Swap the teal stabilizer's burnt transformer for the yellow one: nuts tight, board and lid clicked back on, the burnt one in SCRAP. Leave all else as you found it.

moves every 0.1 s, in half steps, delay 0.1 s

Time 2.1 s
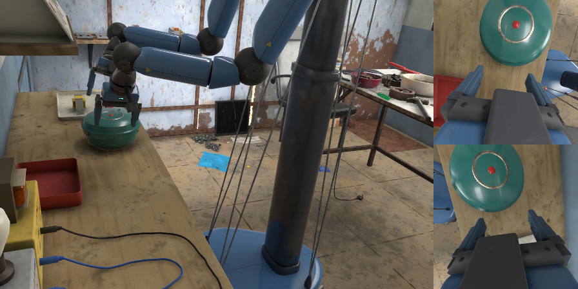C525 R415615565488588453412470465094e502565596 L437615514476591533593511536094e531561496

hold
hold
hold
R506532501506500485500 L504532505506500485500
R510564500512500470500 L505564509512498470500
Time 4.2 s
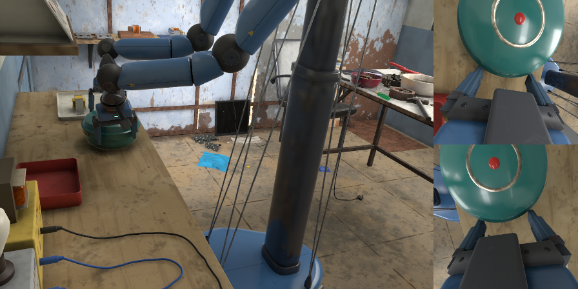C525 R419630561505592461407490464094e493562593 L436630519494592539592490537094e516554496

R510500477 L488498524
R510500477493498501500 L488498524506500501500
R510500477491498502500 L488498524507500499500
R510500477490498503500 L491498525509500498500
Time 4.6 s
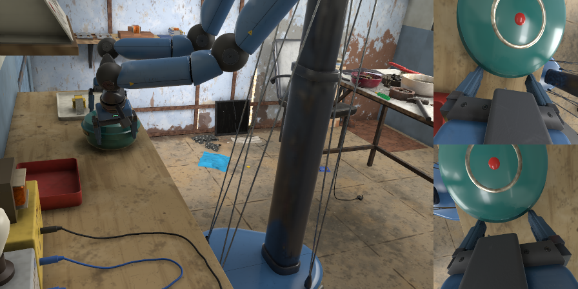C525 R419630561504593463407490464094e494562593 L436630519495593537592490538094e516554497

R510502477491498502500 L491498525509502498500
R510502477491498502500 L491498525509502495500
hold
hold
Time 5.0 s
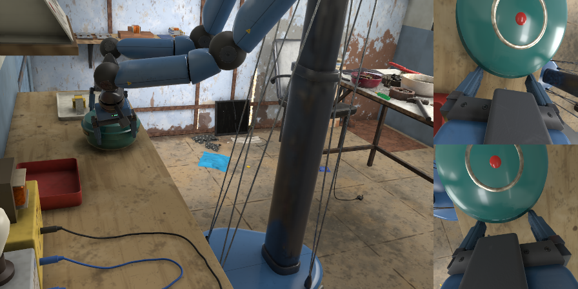C525 R418630561501593462408486464094e496563593 L436630519498592538592487537094e514552497

hold
R506504485492498496500 L494502515507500502500
R504504492495498491500 L496502508503500508500
R505500496504498482500 L495496504497500515500
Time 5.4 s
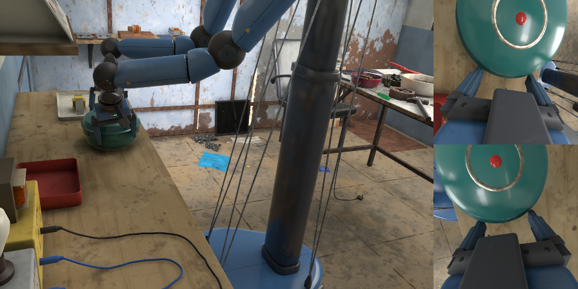C525 R419630561501592461408486464094e496563593 L436630519498592539592487537094e514552496

R504492499510500477500 L494490502489502521500
R506490498509500485500 L494488502489502516500
R506492498506500495500 L497490502495500506500
R503490498 L498488504
